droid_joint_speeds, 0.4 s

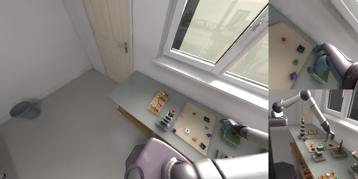R joints 43 65 15 79 47 14 -86, 617 -262 140, -1 1 -100, 100 6 -1, 55, tips 15 12 124, 24 81 125, 6 82 126, -10 41 66, -21 39 59. Torso joints 775. Base. Camera 1 197 933, 47 37 -80, 61 -79 0

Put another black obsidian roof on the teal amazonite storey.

[-0.39, 0.41, -0.18, -0.55, -0.03, 0.03, 0.28, 0.43, 0.000, 0.000, 0.000, 0.000, 0.000, 0.000, 0.000, 0.000, 0.000, 0.000, 0.000, 0.000, 0.000, 0.000, 0.000, 0.000, 0.000, 0.000, 0.000]
